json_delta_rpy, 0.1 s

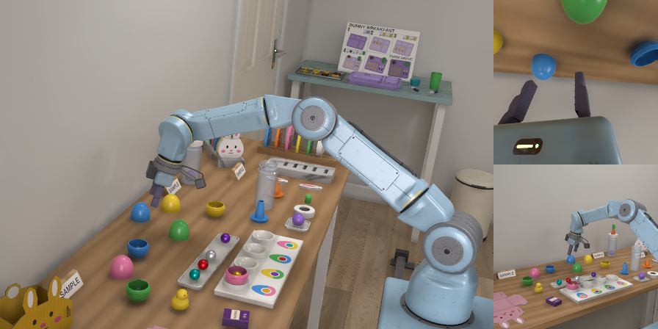R 767 -7 83, 23 11 -97, -43 90 0, 65. Base. Camera 209 1391 750, 22 -91 -34, -96 -27 10

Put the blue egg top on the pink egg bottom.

{"arm": {"position": {"x": 12.2, "y": -8.7, "z": -2.4}, "rotation": {"roll": 0.3, "pitch": -0.5, "yaw": 1.0}}}
